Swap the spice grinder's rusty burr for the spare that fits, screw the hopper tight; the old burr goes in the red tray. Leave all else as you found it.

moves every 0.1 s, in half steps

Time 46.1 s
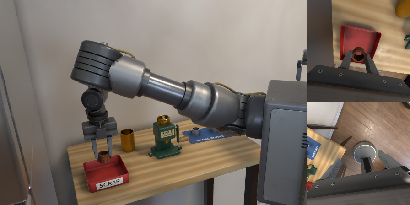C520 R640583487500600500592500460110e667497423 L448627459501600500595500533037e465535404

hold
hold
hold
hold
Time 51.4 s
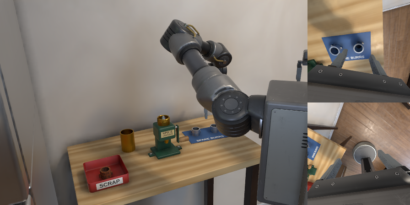C520 R640583487500600500592500460110e667497423 L560632538499600499600501492066e519535502

L499532502
hold
hold
hold
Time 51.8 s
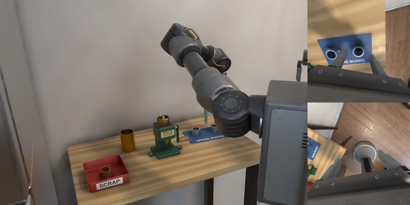C520 R640583487500600500592500460110e667497423 L560636538500600500600500492066e519537503

L497512501501500498488
L497524501
L497530501
L500528500
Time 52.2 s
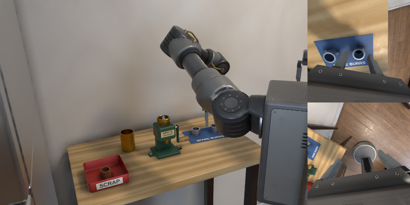C520 R640583487500600500592500460110e667497423 L560641538500600500600500491054e518539504

L500518500
hold
hold
L500498500500500500477
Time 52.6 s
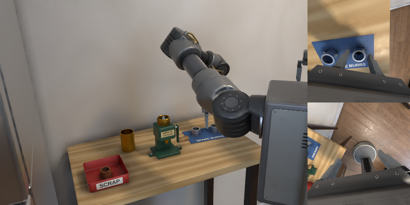C520 R640583487500600500592500460110e667497423 L560643538500600500600500492054e518541504

hold
hold
hold
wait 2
L500484500500502500494
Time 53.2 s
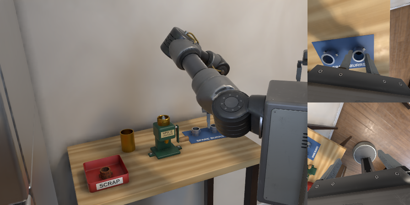C520 R640583487500600500592500460110e667497423 L560643538500600500600500492037e518541504

L498464499
L494432494500508500500
L484410488500514500500
L468402476500516500500
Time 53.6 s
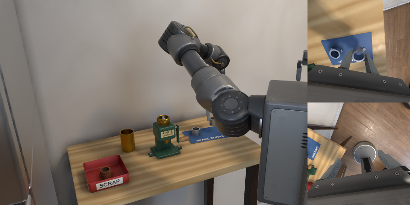C520 R640583487500600500592500460110e667497423 L558631538501600500599499486037e516533500

L453408466500516500500
L439420458499518502500
L430430454499518502500e430478443
L423442450499518502500e424486437
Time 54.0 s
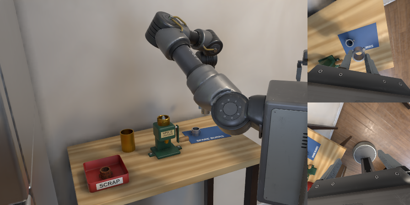C520 R640583487500600500592500460110e667497423 L547614530500600500597500474037e503526488

L420450446500516500500e433476426
L416456441499516502500e444464416
L415458440499516502500e450464410
L415462440499516502500e452470410
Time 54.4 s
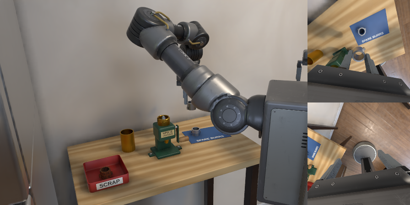C520 R640583487500600500592500460110e667497423 L530604518501600500593500463037e490520471

L414466442499514502500e459472407
L412468441499516502500e467468402
L412474441499516502500e473474403
L415488440499518502500e468492415
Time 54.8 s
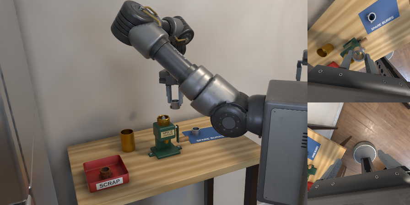C520 R640583487500600500592500460110e667497423 L512598506501600500588499453037e482515452

L422504447499518502500e463512430
L450522467499512502500e471520463
L479532489499506502500e482520496
L496524500e491512506
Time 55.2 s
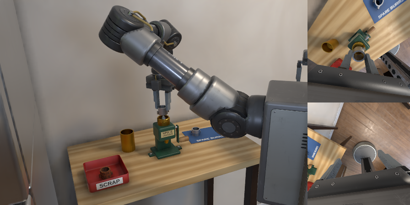C520 R640583487500600500592500460110e667497423 L502602499501600500583500445037e476519443

L502510501e498504503
Le500500500
hold
hold
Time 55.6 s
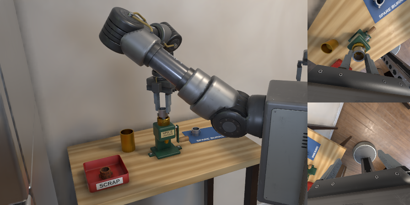C520 R640583487500600500592500460110e667497423 L502603499500600500583500445037e476519444

L500502500
L500506500
L501508498
L501510498
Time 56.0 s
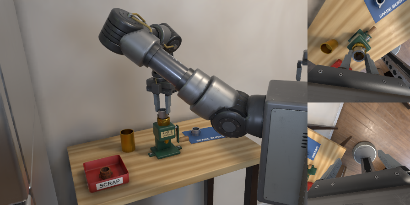C520 R640583487500600500592500460110e667497423 L502604499500600500583500445037e476520444

L501510498
L500510500
L500510500
L500510500
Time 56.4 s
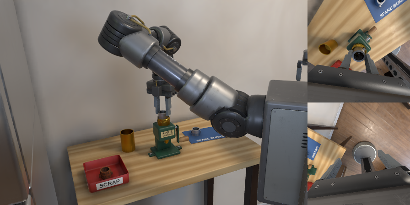C520 R640583487500600500592500460110e667497423 L502607499500600500583500445037e475522445

L500510500
L500510500
L500508500
hold
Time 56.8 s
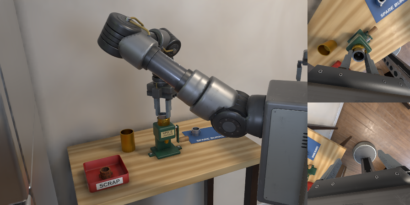C520 R640583487500600500592500460110e667497423 L502609499500600500583500445037e474523446

hold
L500498500
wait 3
L500500500500500500517
hold
hold
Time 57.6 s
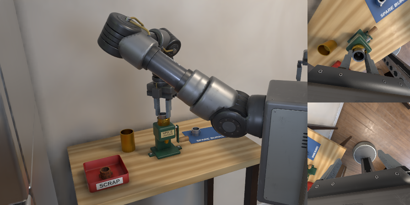C520 R640583487500600500592500460110e667497423 L502609499500600500583500445045e474523446

hold
hold
hold
L501494498
L501480498
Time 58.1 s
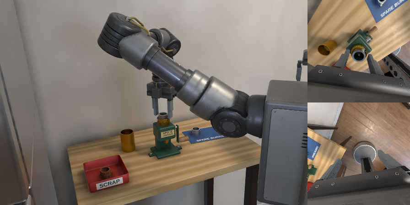C520 R640583487500600500592500460110e667497423 L502608499500600500583500445054e474522446

L490464501502492501531e514472481
L464450508502472501500e527456472
L437450515500454500500e523462474
L413470519500448500500e507486488
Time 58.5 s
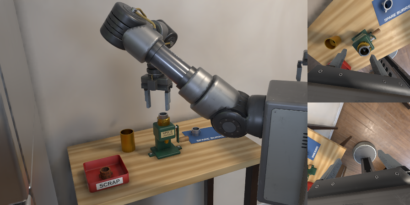C520 R640583487500600500592500460110e667497423 L495600500500600500592500460078e478516441

L396496523500448500500e493508503
L393516525500450500500
L398534524500448500500
L413554519499446502500e483532527
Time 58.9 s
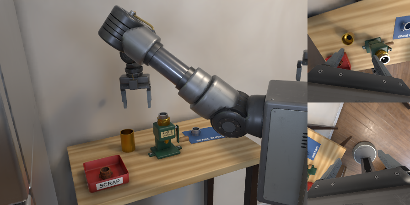C520 R640583487500600500592500460110e667497423 L474601505501600500600499495085e476519443

L431574516499444502500e480538528
L453592511501446503500e472552523
L474594508502454501500
L489576503502468501500
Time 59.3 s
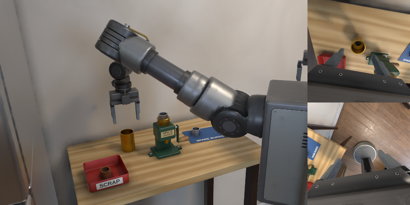C520 R640583487500600500592500460110e667497423 L464618508501600500595499532085e471529448

L497546501502482501500
L501520498
hold
hold
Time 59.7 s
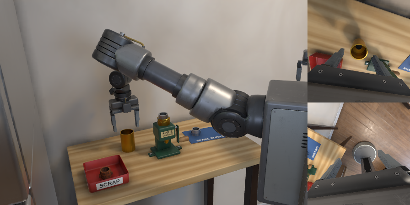C520 R640583487500600500592500460110e667497423 L463624508500600501592500539085e468533449

hold
L500514500
L500532500498500499500
L502556501
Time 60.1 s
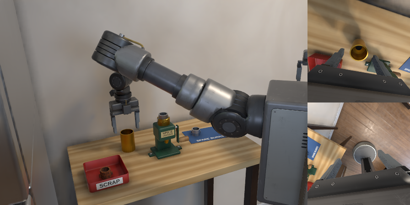C520 R640583487500600500592500460110e667497423 L463627508500600500592500539085e468535449

L502572501
L500566500
L500544500
L501520498
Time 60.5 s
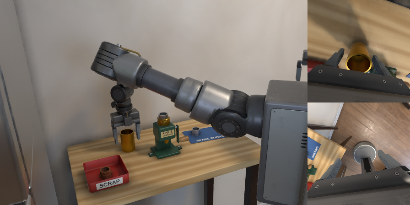C520 R640583487500600500592500460110e667497423 L463640508501600500592499539085e465543452

hold
hold
L500500500500500500463
hold
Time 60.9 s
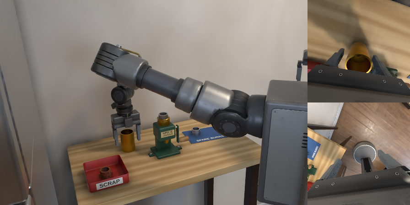C520 R640583487500600500592500460110e667497423 L463640508501600500592499539085e465543452

hold
hold
hold
hold
hold
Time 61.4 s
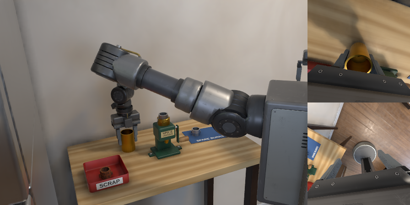C520 R640583487500600500592500460110e667497423 L463641508501600500592500539057e465543452

hold
L500480500
L500456500
L503422499
L508396498
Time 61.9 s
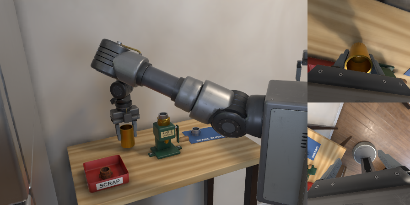C520 R640583487500600500592500460110e667497423 L463633508501600500592499539057e466539451

L517382496e530428478
L526384492e536426480
L539388491499498502500
L552398488e540432477
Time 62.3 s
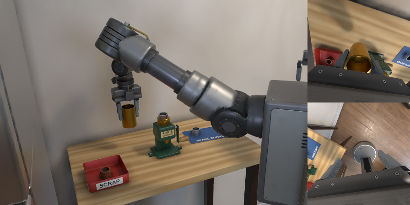C520 R640583487500600500592500460110e667497423 L468610507500600500592500540057e473524446

L571412485e537438474
L588426479e534448472
L600444475e526462474
L606460473e519474481
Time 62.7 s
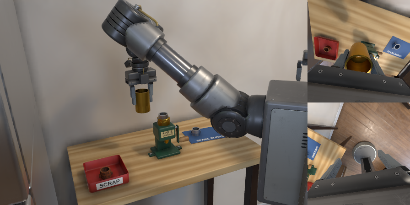C520 R640583487500600500592500460110e667497423 L485594503499600500592501540057e480514441

L599492476e505492491
L584520481e495506504
L551538489e485518512
L521542496e482524515
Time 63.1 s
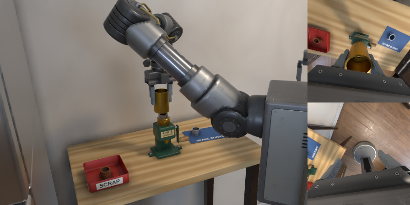C520 R640583487500600500592500460110e667497423 L501596499499600500592501540057e480513441

L504530500e486518508
Le493508503
hold
hold
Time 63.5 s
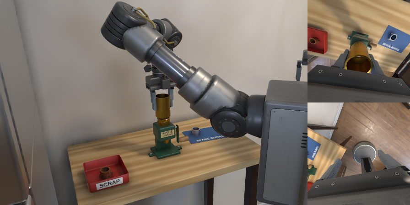C520 R640583487500600500592500460110e667497423 L502600499500600500592500540057e478516443

hold
L500500500500500500504
L498504499
L499506497
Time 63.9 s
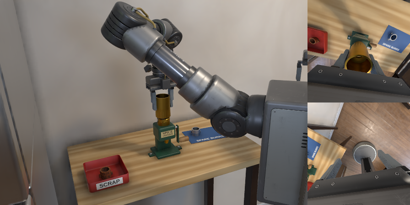C520 R640583487500600500592500460110e667497423 L502600499500600500592500540057e478516443

L501508498
L502510501
L500510500
L500506500
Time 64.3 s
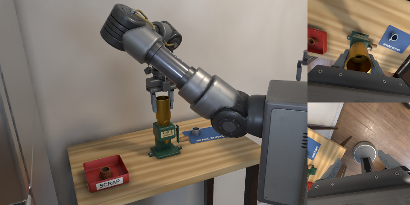C520 R640583487500600500592500460110e667497423 L502602499500600499592500540058e477517444

hold
hold
hold
L500500500502518501500
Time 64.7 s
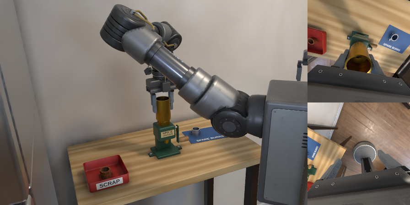C520 R640583487500600500592500460110e667497423 L502603499500600500592500539057e477518444

L500500500502540501500
L500500500502564501500
L500500500502584501500
L500500500500602500500e508490495
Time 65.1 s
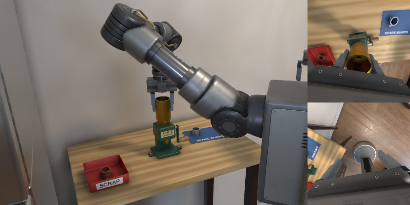C520 R640583487500600500592500460110e667497423 L502603499500600500600500491057e478517443

L500500500500614500500
L500500500500618500500
L500500500500618500500
L500500500500618500500
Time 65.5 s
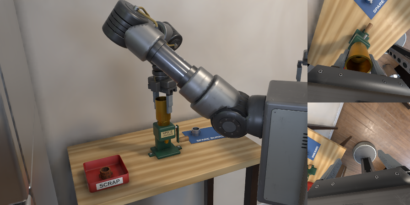C520 R640583487500600500592500460110e667497423 L502603499500600500569500427057e479515443

L500500500500620500500
L498500499500620500500e508488495
L498500499500618500500
L498500499500618500500
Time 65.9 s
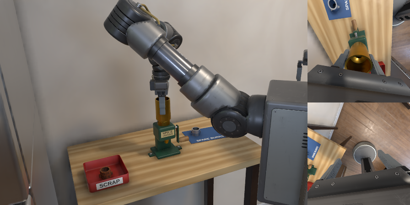C520 R640583487500600500592500460110e667497423 L502603499500600500481500402057e481513442

L498500499500620500500
L498500499500618500500
L498500499500618500500
L498500499500620500500e492510502
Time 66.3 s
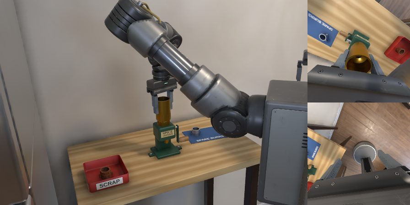C520 R640583487500600500592500460110e667497423 L502603499500600501414500449057e482512442

L498500499500620500500
L498500499500618500500
L498500499500620500500
L498500499500620500500
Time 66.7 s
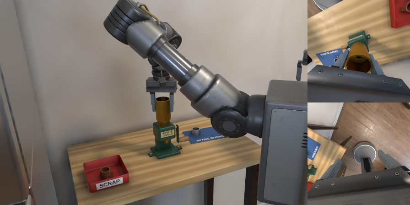C520 R640583487500600500592500460110e667497423 L502603499500600501405500530057e481513442

L498500499499618502500
L498500499499618502500
L499500502499620502500e494508506
L499500502499620502500
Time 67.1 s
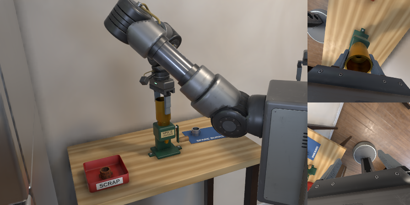C520 R640583487500600500592500460110e667497423 L502603499500600500459500591057e481513442

L499500502500620500500
L500500500500618500500
L500500500500616500500
L500500500500606500500
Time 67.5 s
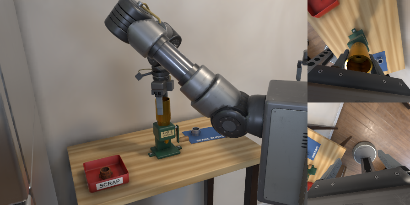C520 R640583487500600500592500460110e667497423 L502603499500600500539500592057e482512442

L500502500500588500510
L500502500500552500509
hold
hold
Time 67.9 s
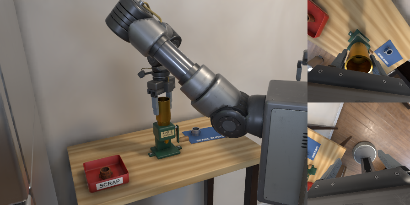C520 R640583487500600500592500460110e667497423 L502604499500600500566500575066e482512442

hold
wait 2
L501498498500466500500
L501496498500430500500
L501498498500400500500
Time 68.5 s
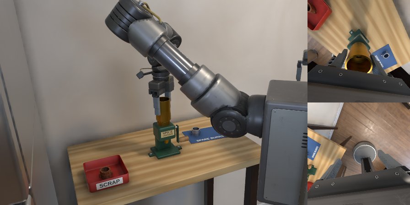C520 R640583487500600500592500460110e667497423 L502603499500600500554500584066e482512442

L500498500500384500500
L500500500500374500500
L500500500500374500500
L500500500500374500500
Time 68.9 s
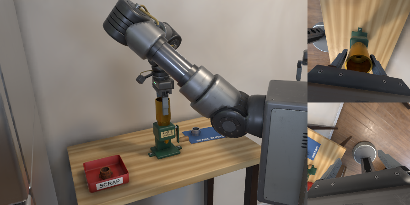C520 R640583487500600500592500460110e667497423 L502603499501600500465500594066e480514442

L500498500500374500500
L500500500499374502500
L503500499500376500500
L501500498500374500500
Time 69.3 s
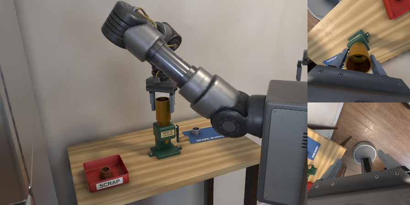C520 R640583487500600500592500460110e667497423 L502603499500600500409500542066e478516443

L500500500500376500500
L500500500500374500500
L500500500500374500500
L500500500500374500500
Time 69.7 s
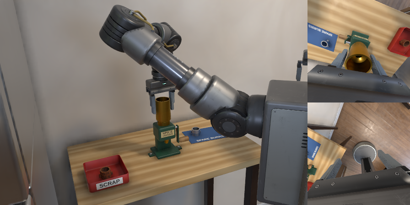C520 R640583487500600500592500460110e667497423 L502603499501600500415501447066e477518443

L500498500500374500500
L501498498500374500500
L501500498500374500500e510488499
L500500500500374500500e517478499
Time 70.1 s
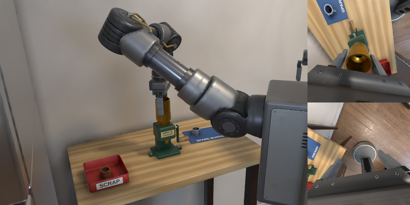C520 R640583487500600500592500460110e667497423 L502603499500600501489501401066e476519443

L502498501500378500500
L503500499500390500500
L500500500498408499486
L498500499498444499500
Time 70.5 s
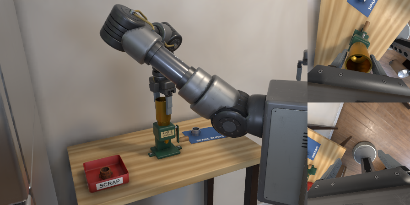C520 R640583487500600500592500460110e667497423 L502603499500600500561500421066e477518443

L500500500500478500500
hold
L500500500500506500500
L500500500500536500495
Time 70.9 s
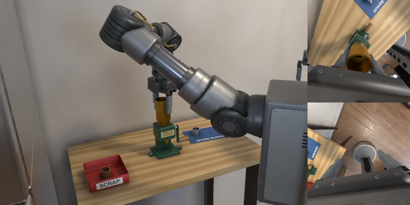C520 R640583487500600500592500460110e667497423 L502603499500600500568500427057e477518443

L500500500500570500500
L500500500500598500500
L500500500500614500500
L500500500500622500500e509488496
